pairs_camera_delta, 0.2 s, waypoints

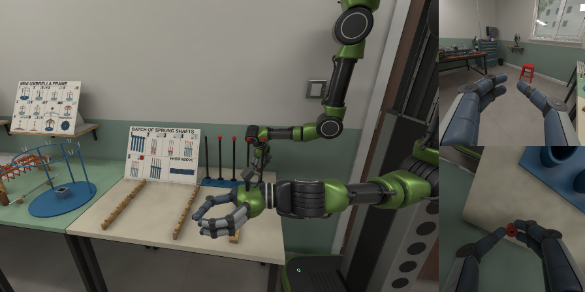R 228 129 1212, -2 89 45, -90 18 -40, 13, tips 0 -18 146, 12 12 147, -12 13 146. L -34 155 447, -87 28 -40, -48 -31 82, 16, tips 0 17 146, 12 -16 147, -12 -16 146. Base. Camera 1364, -2 -92 -40

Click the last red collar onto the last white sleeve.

R: position x=-17 y=-40 z=-29 rotation rx=-2.3 ry=-9.8 rz=-1.2 grip=-13 thumb thumb_x=+0 thumb_y=+8 thumb_z=-3 index index_x=+0 index_y=-4 index_z=-2 middle middle_x=+0 middle_y=-7 middle_z=-2 | L: position x=+0 y=+0 z=+0 grip=+1 thumb thumb_x=+0 thumb_y=+0 thumb_z=+0 index index_x=+0 index_y=+0 index_z=+0 middle middle_x=+0 middle_y=+1 middle_z=+0 | base forward=+0 left=+0 turn_left=+0.0
